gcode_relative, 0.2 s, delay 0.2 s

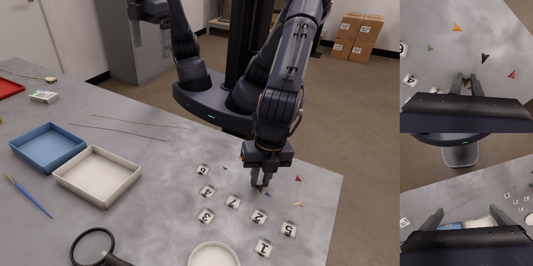R 443 46 268, 0 0 -100, 0 100 0, 110. L 438 433 12, 0 0 -100, -70 71 0, 20. Camera 872 603 501, -60 -52 -61, -67 75 2

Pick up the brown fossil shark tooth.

T1 G91 G1 X2.2 Y7.6 Z-5.8 A3.9 B1.1 C2.0 S70.0
T2 G91 G1 X1.0 Y-3.2 Z12.9 A0.2 B-0.4 C-0.5 S16.3
